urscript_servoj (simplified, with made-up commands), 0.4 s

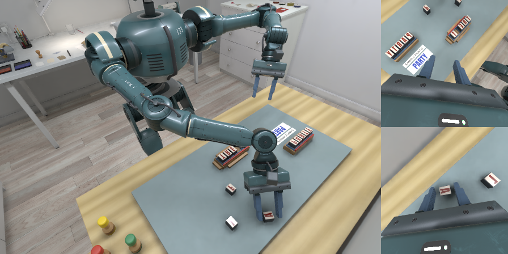R joints 76 -3 -81 36 -144 73 78, 704 -86 843, 53 -32 -78, -52 -85 0, 45. L joints 98 70 -93 121 -79 57 -11, 438 192 972, 29 -50 -82, -86 -50 0, 45. Torso joints 340. Base. Camera 774 -378 1406, -60 42 -69, 61 79 -6
right: servoj([1.3225, -0.0602, -1.4147, 0.6204, -2.5091, 1.2731, 1.3597])
right: rq_move(152)
left: servoj([1.7047, 1.2281, -1.6301, 2.1100, -1.3867, 1.0011, -0.1915])
left: rq_move(150)
set_torso([0.340])
set_base([0.000, 0.000, 0.0000])

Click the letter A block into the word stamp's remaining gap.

right: servoj([1.3219, -0.0604, -1.4150, 0.6198, -2.5092, 1.2723, 1.3600])
right: rq_move(255)
